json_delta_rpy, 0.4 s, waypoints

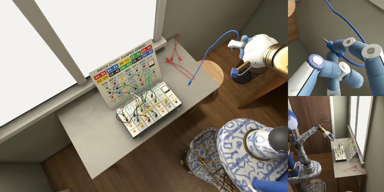R 447 79 529, 68 -30 -67, 62 -26 74, 15, tips 0 28 102, 9 -2 142, -10 -1 142. Base. Camera 324 544 995, 30 -22 -93, -58 -82 1

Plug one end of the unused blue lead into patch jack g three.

{"arm": {"position": {"x": -0.4, "y": 1.2, "z": 0.1}, "rotation": {"roll": -0.1, "pitch": 0.0, "yaw": 0.0}, "grip": 0.14, "thumb": {"thumb_x": 0.0, "thumb_y": 0.4, "thumb_z": -0.3}, "index": {"index_x": -22.5, "index_y": 0.0, "index_z": -12.8}, "middle": {"middle_x": 23.1, "middle_y": -1.7, "middle_z": -14.2}}, "base": {"forward": 0.0, "left": -33.7, "turn_left": 0.0}}
